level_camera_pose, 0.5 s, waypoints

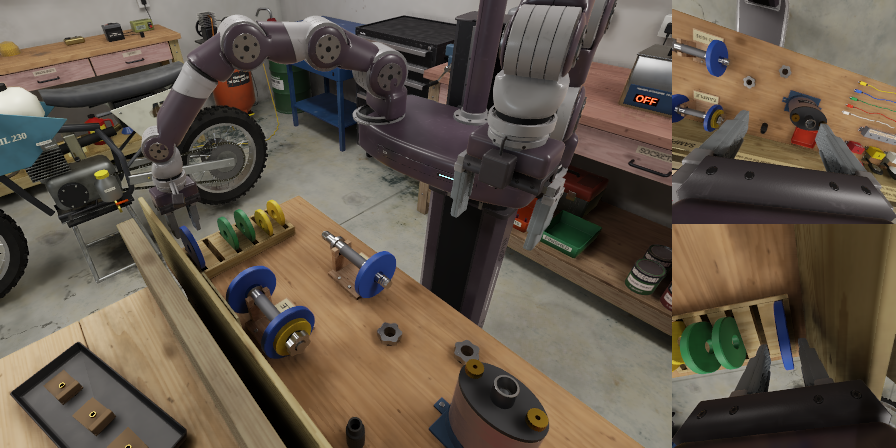R -397 585 744, -2 100 -2, -77 -3 -63, 40. L 197 333 414, 0 100 0, 71 0 -70, 94. Base. Camera 1554, -3 62 78, 100 5 0
R401646436498600498423497437040 L549583353500600500571500430094 B500500500

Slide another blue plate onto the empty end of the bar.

R401649436497600498423496437040
